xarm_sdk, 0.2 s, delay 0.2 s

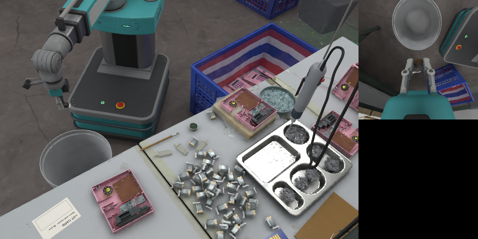R 605 -16 693, 0 0 -100, -96 -29 0, 19. Camera 1331 491 1570, -64 -7 -76, -16 99 5
arm.set_servo_cartesian([604.8, -16.3, 692.6, -180.0, -0.1, -73.1])
arm.set_gripper_position(229)

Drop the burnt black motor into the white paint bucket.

arm.set_servo_cartesian([604.6, -15.9, 644.4, -180.0, -0.1, -73.1])
arm.set_gripper_position(114)
